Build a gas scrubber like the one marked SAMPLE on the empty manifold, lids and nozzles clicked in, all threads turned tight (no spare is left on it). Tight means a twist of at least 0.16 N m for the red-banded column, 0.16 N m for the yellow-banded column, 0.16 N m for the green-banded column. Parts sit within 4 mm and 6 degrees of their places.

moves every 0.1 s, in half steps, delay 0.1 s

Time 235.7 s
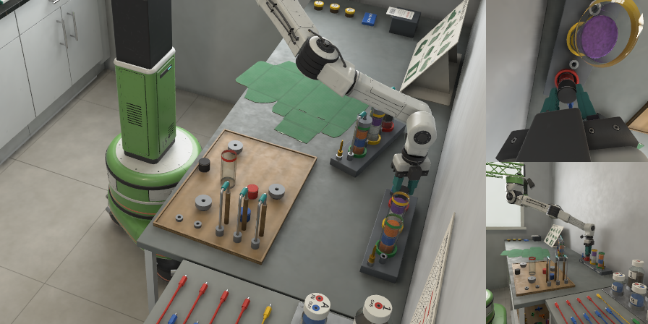C540 R635803583500600500401500488035e563714621

hold
hold
R500500500500500500517
hold
hold
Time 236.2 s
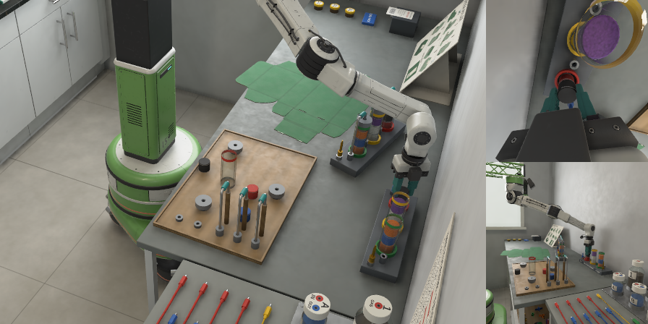C540 R635803583500600500401500488035e563714621

hold
hold
hold
R500496500
R496478502e484478489
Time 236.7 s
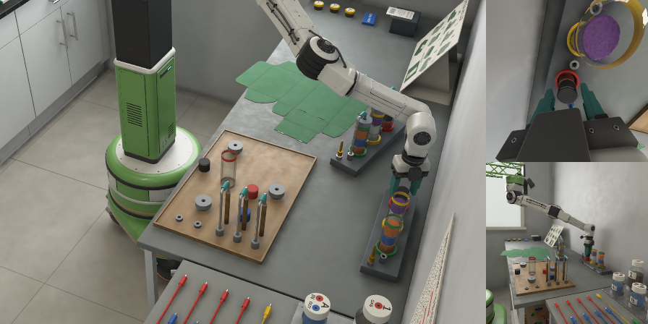C540 R635803583500600500401500488052e563714621

R484456501
R450446504
R414452507500502500500
R386460510e369462456
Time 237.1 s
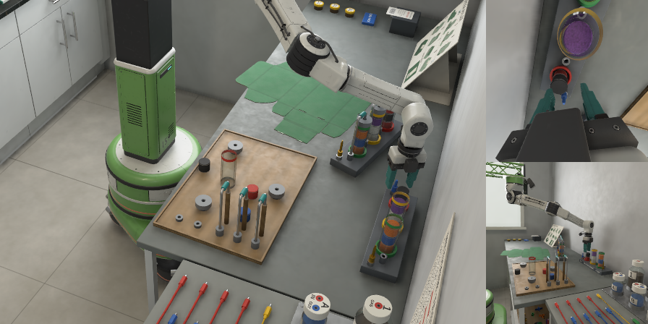C540 R628795584500600500401500488052e556708616

R373468514500504500500e363462468
R367476514e361470481
R365482514502504500500e364476494
R365490514502504502500e372476504
